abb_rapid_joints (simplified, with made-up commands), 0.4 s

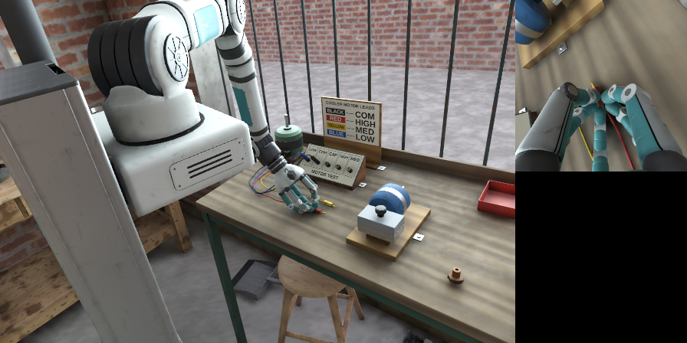R joints -41 80 87 -57 47 -16, 479 158 18, 21 -62 -75, -24 71 -66, 13, tips 0 -15 144, 13 -4 143, 9 10 144, -10 11 143, -13 -4 143. Torso joints 927. Base. Camera -92 -560 663, 43 77 -48, 82 -56 -15
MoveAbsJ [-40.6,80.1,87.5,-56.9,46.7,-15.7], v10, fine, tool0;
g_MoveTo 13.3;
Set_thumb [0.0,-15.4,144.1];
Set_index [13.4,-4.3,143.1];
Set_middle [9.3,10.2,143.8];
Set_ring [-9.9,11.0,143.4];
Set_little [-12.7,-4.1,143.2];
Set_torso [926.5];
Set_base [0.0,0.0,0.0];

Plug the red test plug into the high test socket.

MoveAbsJ [-40.7,78.6,88.9,-56.7,46.7,-15.8], v30, fine, tool0;
g_MoveTo 0.0;
Set_thumb [0.0,-11.3,143.9];
Set_index [8.6,-3.0,141.8];
Set_middle [4.6,5.9,142.0];
Set_ring [-5.6,7.8,142.7];
Set_little [-8.8,-2.6,142.8];
